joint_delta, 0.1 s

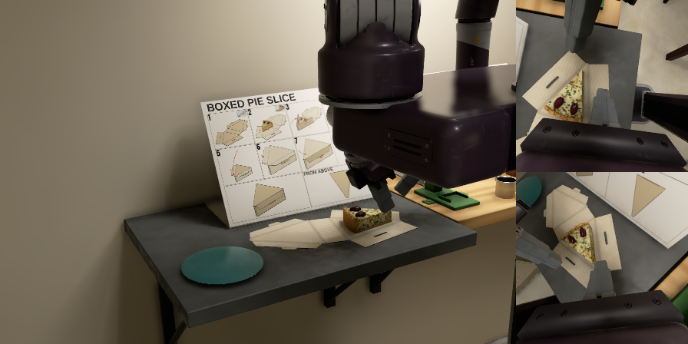R joints 23 54 44 84 101 38 6, 413 -194 72, 32 53 -79, 78 -62 -10, 0. L joints -32 65 18 92 107 24 11, 363 -105 69, -3 -43 -90, -100 9 -1, 0. Torso joints 922. Base. Camera -523 661 522, 84 -44 -31, -48 -88 -5

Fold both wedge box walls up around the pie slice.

R444527498442566490494501 L505491574494641590403500 B500500500
